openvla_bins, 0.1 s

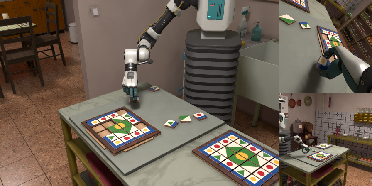R -28 24 1465, 4 89 45, -5 45 -89, 46, tips 15 17 124, 24 78 126, 6 78 125, -10 43 56, -22 42 51. Base. Camera 751, -3 -89 -45

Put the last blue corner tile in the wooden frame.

123 131 123 128 141 135 83 128 128 128 128 128 128 128 128 128 128 128 128 128 128 128 128 128 128
